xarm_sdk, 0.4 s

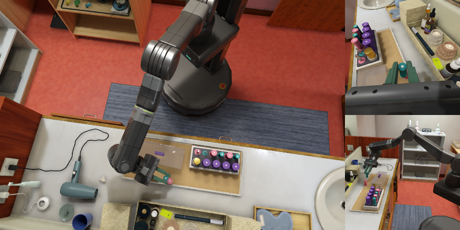R 645 416 125, -32 75 -57, 92 40 0, 19. Camera 621 437 1073, -18 -21 -96, -74 67 0
arm.set_servo_cartesian([644.6, 415.6, 125.2, 179.6, -55.0, 113.6])
arm.set_gripper_position(150)

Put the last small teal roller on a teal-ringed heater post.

arm.set_servo_cartesian([546.7, 434.1, 144.3, 179.8, -54.8, 120.3])
arm.set_gripper_position(119)
